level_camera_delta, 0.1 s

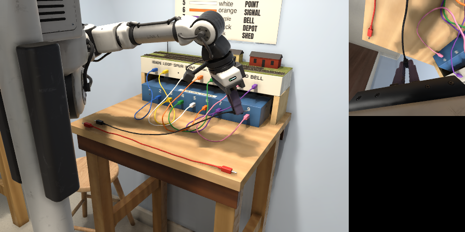R 167 280 733, 40 91 9, -20 -1 98, 11. Base. Camera 407, 0 38 92, 100 -1 0

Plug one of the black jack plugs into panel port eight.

R515495524500480500489
